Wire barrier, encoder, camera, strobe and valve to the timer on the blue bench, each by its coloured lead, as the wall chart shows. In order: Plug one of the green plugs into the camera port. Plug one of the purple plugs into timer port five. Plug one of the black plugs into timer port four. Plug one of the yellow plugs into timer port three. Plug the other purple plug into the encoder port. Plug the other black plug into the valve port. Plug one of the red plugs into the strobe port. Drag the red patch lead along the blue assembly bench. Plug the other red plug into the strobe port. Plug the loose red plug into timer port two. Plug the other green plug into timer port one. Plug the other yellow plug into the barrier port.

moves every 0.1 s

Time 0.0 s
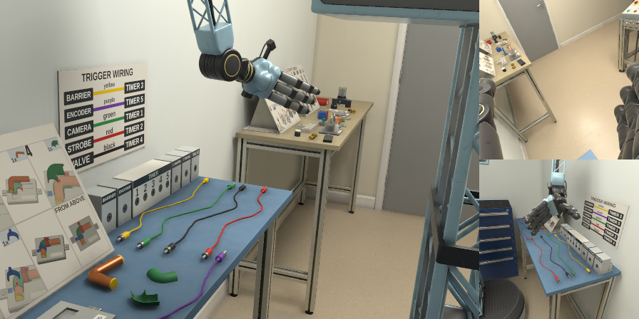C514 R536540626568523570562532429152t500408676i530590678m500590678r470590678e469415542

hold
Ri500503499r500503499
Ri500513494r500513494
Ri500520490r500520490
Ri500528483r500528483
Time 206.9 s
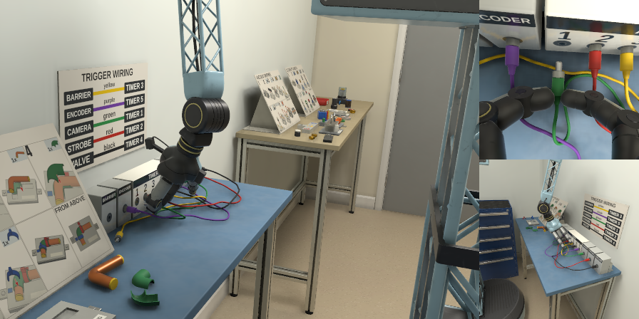C514 R456611556460589523535491593007t500482659i530626655m500512662r470626655e477435557

R491498507500499500500
R489498507
R491499504
R492500502
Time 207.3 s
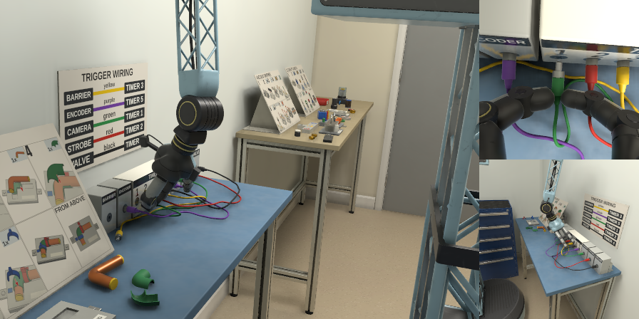C514 R452611559460589523534491594007t500482659i530626655m500512662r470626655e477434557

R493500502
R494500502
R495500502
R495500502
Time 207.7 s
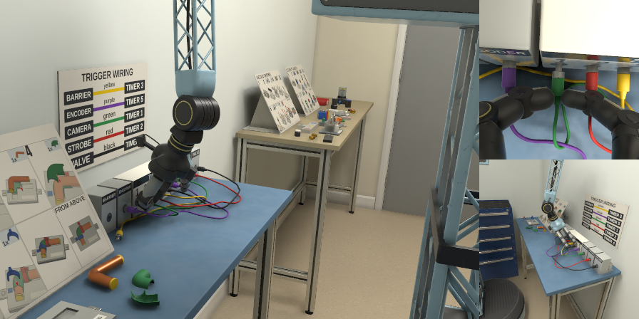C514 R450611559460589523534491594006t500482659i530626655m500512662r470626655e476434557

R495500502
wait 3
R499500501t500506497m500490495
Rt500501500m500499500
R501500500t500499500m500501500
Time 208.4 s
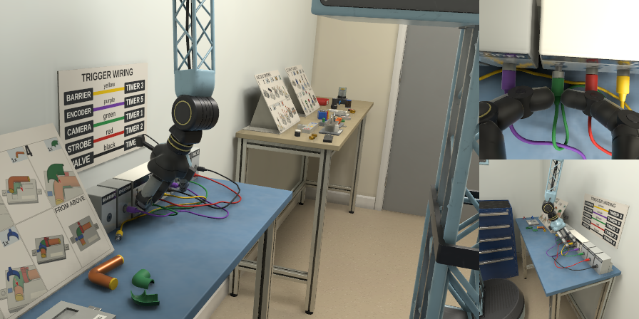C514 R449611559460589523534491594007t500482659i530626655m500512662r470626655e476434557

R502500499
R504500498501502501500t500498500m500501500
R507500498502503502500m500502500
R507501498503504503500t500495499m500506499
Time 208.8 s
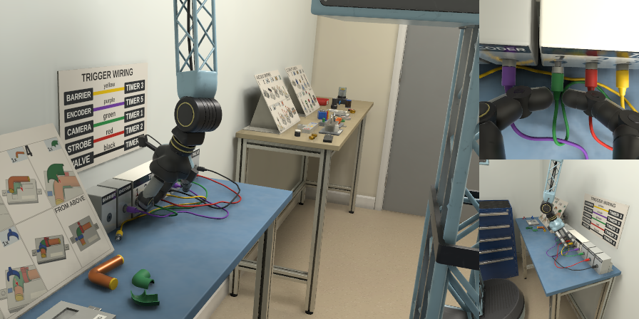C514 R451611559459588525536490593011t500480659i530626655m500514662r470626655e476435556

R505503499503504503500t500495499i500499501m500507499r500499501
R502504499t500497499m500505499
Rt500500499i500499501
Ri500499501
hold
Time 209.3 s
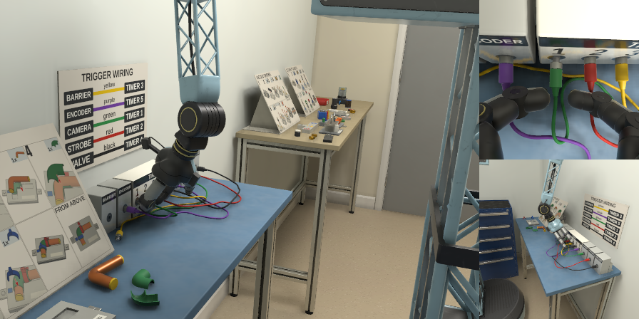C514 R452612559458586528539489591019t500478658i530625656m500520661r470625656e476437556

Rt500501500m500500499
Rt500504500m500496499
R501499500t500505500m500494499
Rm500495500
Rt500504500m500495500r500500501
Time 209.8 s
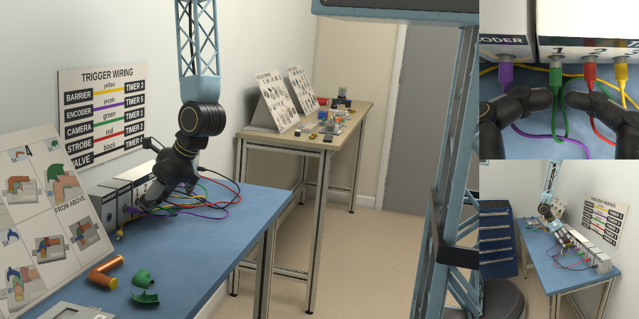C514 R452612559458586528539489591010t500482658i530625657m500515660r470625656e476437556

Rt500500501m500495500
Rt500498500m500495500
Rm500495500
Rt500501500m500499500
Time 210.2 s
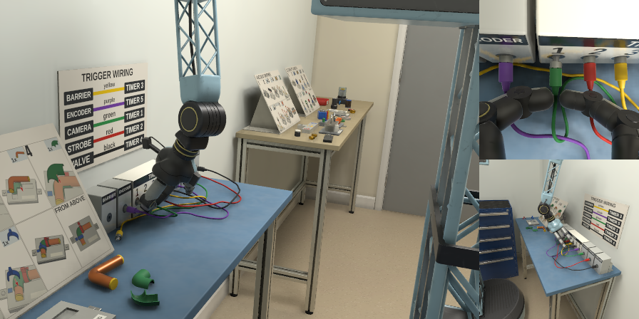C514 R452612559458586528539489591005t500481658i530625657m500510660r470625657e476437556

R500500499t500506497i500497503m500494496r500497503
Rt500502500i500500501m500499500r500499500
Rm500498501
Rt500504498m500496498
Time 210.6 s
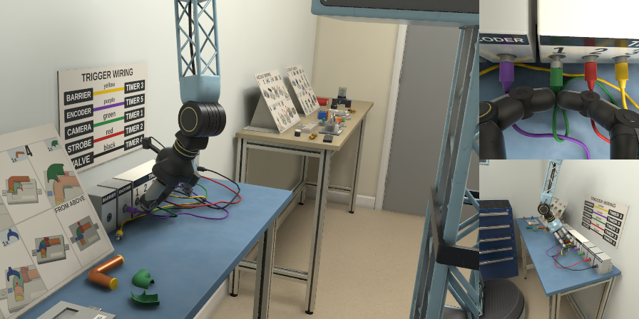C514 R452612558458586528539489591000t500484657i530624658m500507659r470621660e476437556

Rt500511494i500497503m500484490r500499500
R499500501t500518489i500493506m500475481r500497502
R497500501t500517490i500490508m500476483r500495504
R494501503t500516491i500491507r500496503
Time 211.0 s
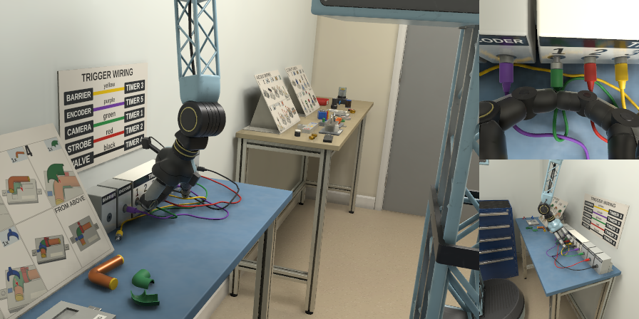C514 R452612559458586528539489591000t500487656i530618663m500504657r470613667e476437556

R492501503t500516491i500492506m500476483r500497502
R492500504i500492505r500498501
R492500503i500494504m500475482r500499500
R492500503t500516490i500495503r500501499
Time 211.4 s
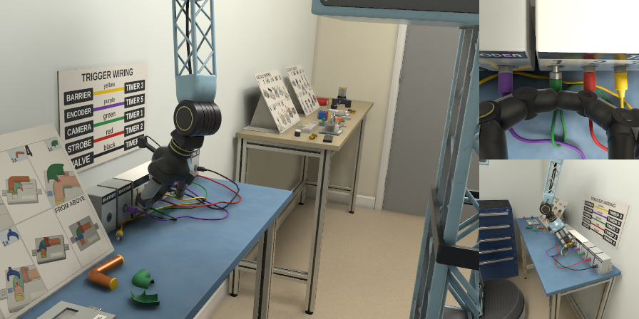C514 R449612560458586528539489591000t500488656i530608670m500504657r470605672e475437556

R493500502i500494503
Rt500516491i500495503
Ri500495503
Ri500494503
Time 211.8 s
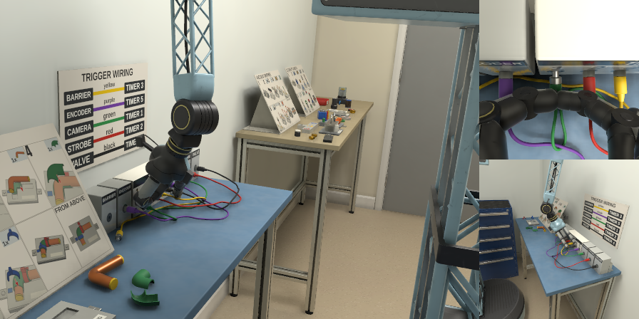C514 R448611560458586529540489591000t500488656i530605672m500504657r470604673e475436555

Ri500495502
Ri500496502r500506496
Rt500513492i500499501m500479485
R499501500500499500500t500503498i500508495m500494495r500508495
R500501500t500493502i500513491m500510501r500514489
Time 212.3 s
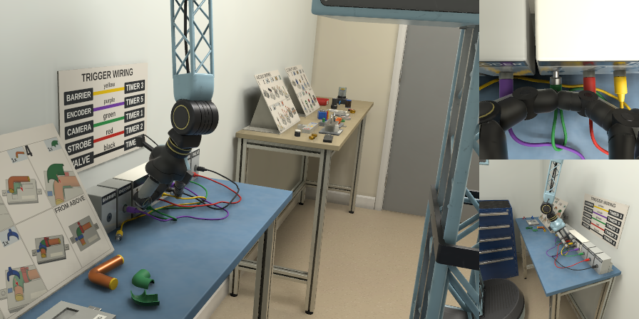C514 R448611560458586529540489591000t500488656i530608670m500505657r470608670e475436555

R501502500t500490503i500512492m500515503r500513491
R506501498i500515488m500513503
R511499495t500491503i500509492
R512499495t500494502r500512490
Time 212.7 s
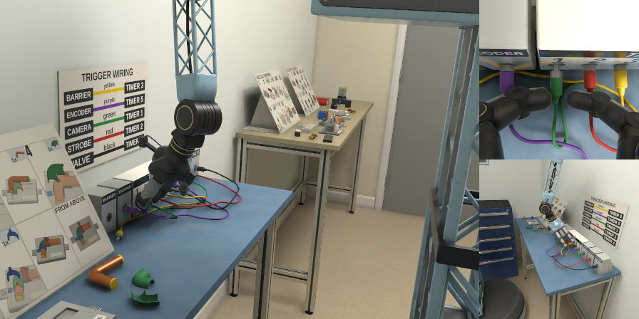C514 R451611559458586528539489591017t500478658i530621660m500519660r470619662e475436556

R508502497t500498500i500504496r500508493
R504504499r500505496
Rt500501500
Rt500501500
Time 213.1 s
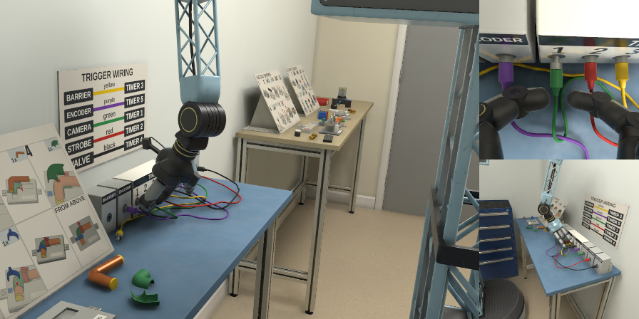C514 R452612559458586528540489591019t500477658i530621660m500519660r470626656e476438557

Rt500501500r500499501
Ri500505496
Rt500502500i500503497m500498500
R501502500t500505500m500495500
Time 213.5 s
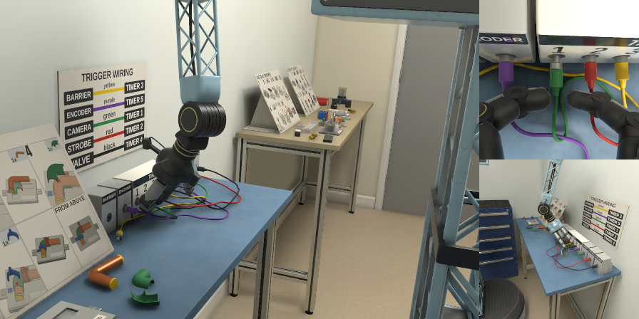C514 R452612559458586528540489591017t500479658i530624657m500519660r470625657e476438557

R501503499m500495500
Rt500504500m500495500
Rt500504500m500495500
Rm500495500
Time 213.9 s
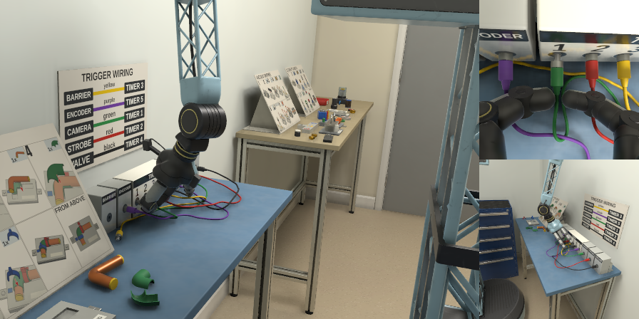C514 R452613558458586528539489591006t500484658i530624657m500512660r470625657e476438557

R498500501t500504500m500495500
R495499502t500499500m500495500e497498497
R492498504m500495500e497496497
R491497504t500505497i500499501m500493496r500499501e498495498
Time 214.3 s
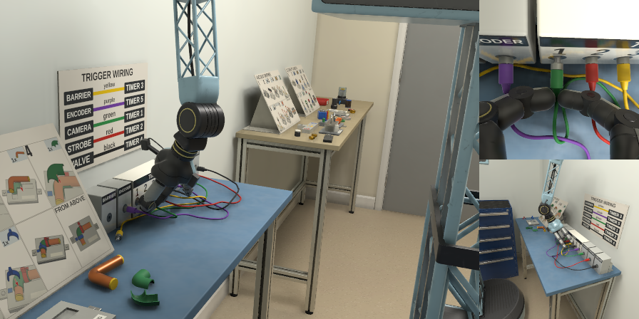C514 R451613559459587528539489591002t500483658i530624657m500508661r470625657e475438556

R489497505t500513493i500494505m500483488r500496504e498498497
R487497506t500520488i500493506m500474480r500492507e498497497
R486497506t500521487i500492506m500472478r500491507e498498497
Ri500492506r500492507e499496499
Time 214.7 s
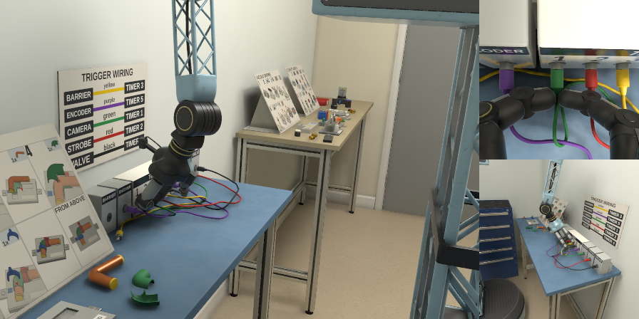C514 R450612559459587528539489591001t500484658i530617663m500509661r470617664e475437555

Ri500492506r500492506
Ri500492505r500492505
Ri500492505r500492505
Ri500492505r500493505
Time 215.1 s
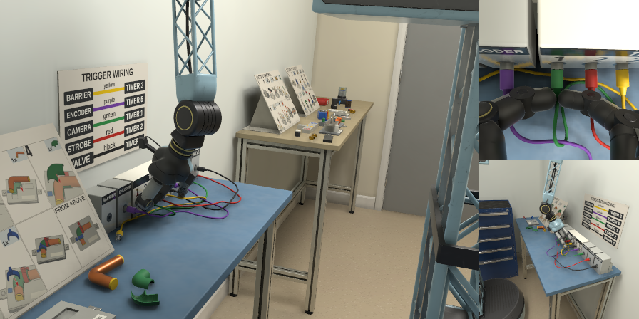C514 R450612559459587528539489591001t500484658i530607670m500509661r470609669e475437555

Ri500492505m500471477r500492505
R489499505i500492504r500494503
Ri500493504r500499501
Ri500494503r500497501
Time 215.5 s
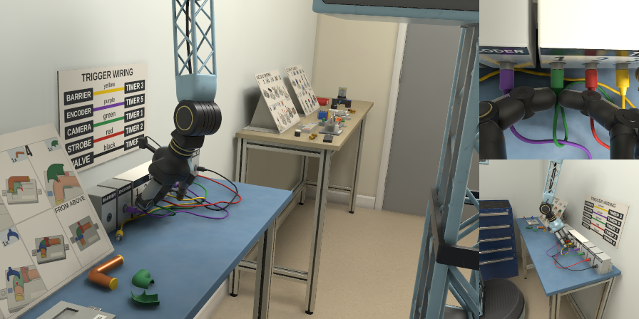C514 R450612559459587528539489592001t500484658i530598675m500509661r470606672e475437555

hold
Rr500501499
hold
hold
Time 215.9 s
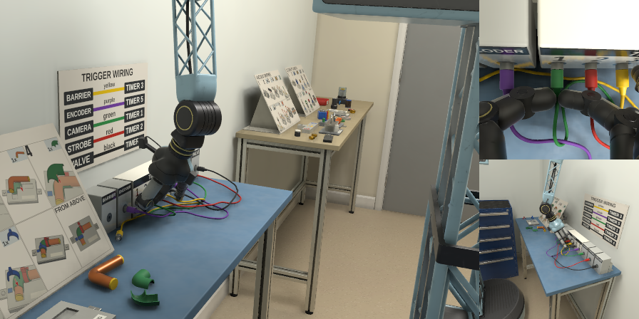C514 R450612559459587528539489592001t500484658i530595676m500509661r470602674e475437556

hold
hold
R495501503t500519488i500501499m500473479r500503498
R500502501t500511493i500511494m500485488r500513491
R502502500500501501500t500498498i500520489m500503497r500519486
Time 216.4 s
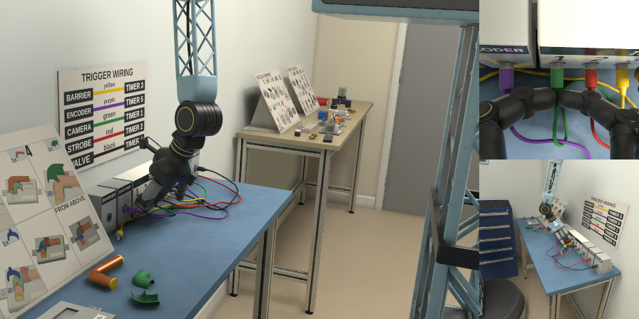C514 R450612559458586528539489591002t500484658i530601673m500509660r470607671e475437556

R504499499t500492500i500521487m500513499r500516488
R507491498502501499500t500491500i500516489m500514500r500511491
R508482496505499498500i500511491r500508493
R508476488504490498500i500507494m500504501r500507494e491480486
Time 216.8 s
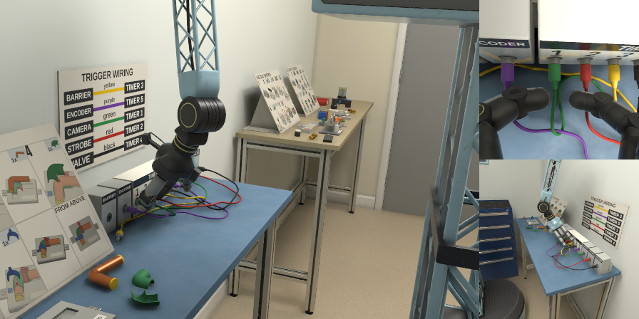C514 R453608558459586531538485591023t500476658i530622659m500522660r470617663e474435554

R509475480502480499500t500499500i500503497r500505496
R510480478500474500500i500504496r500505496
R510488478499473500500r500505496
R509495477498472499500r500504496
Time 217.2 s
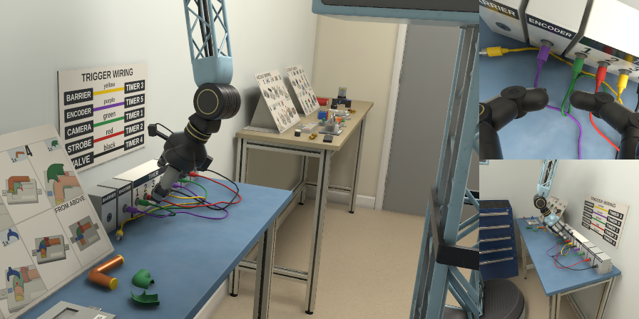C514 R456601549451586516504484599023t500476658i530622660m500522660r470623659e475427554

R508497478499471499500
R509498478499471499500
R509499479498471500500e507498507
R510500479498472499500e506498506
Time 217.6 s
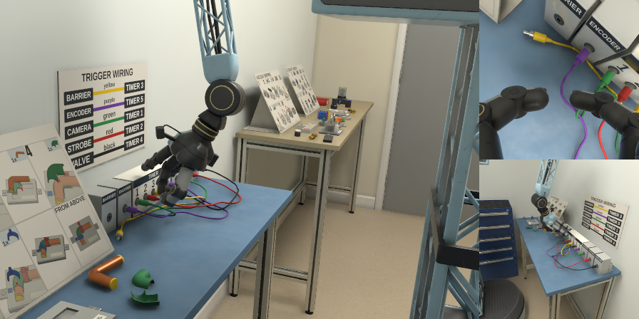C514 R460600540450586495465485593023t500476658i530622660m500522660r470624657e478426556

R510501479499472499500
R510501478499472499500
R510501478499472499500
R509502479499471499500
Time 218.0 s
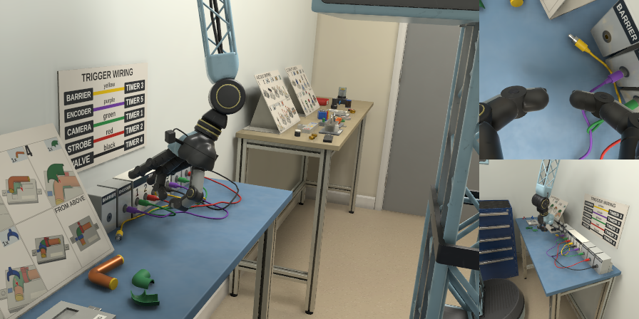C514 R464600531457587477433486573023t500476658i530622660m500522660r470625657e479425557

R508503478499471499500e495500495
R506504478500472499500e491502491
R504506479500474499500e488504488
R500508484500479499500e489505490
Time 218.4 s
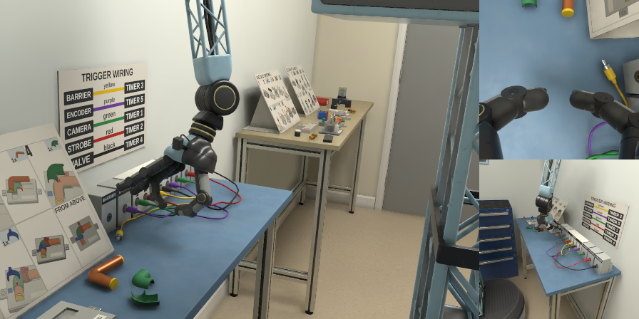C514 R466602522469587463410487542023t500476658i530622660m500522660r470625657e476426554

R496509489500485498500
R495506495500492499500
hold
R500500500
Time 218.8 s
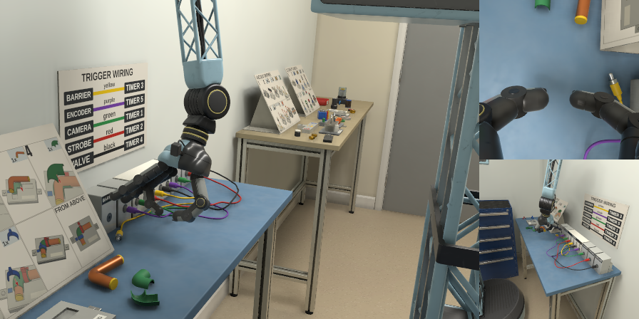C514 R465604520474588460406488533023t500476658i530622660m500522660r470625657e473428551

hold
hold
R496496495498500495500
R493493491496500490500e482491476
